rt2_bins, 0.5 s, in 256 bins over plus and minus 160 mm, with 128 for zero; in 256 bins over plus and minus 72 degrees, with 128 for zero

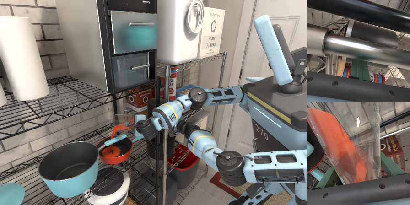R 725 -253 164, 42 -86 -29, -7 -35 94, 87. L 528 -328 151, 60 -80 2, -1 2 100, 0. Camera 635 602 663, -3 -91 -41, -100 4 0

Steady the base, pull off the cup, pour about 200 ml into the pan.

0 127 125 131 125 134 128 64 128 128 128 128 128 128 255
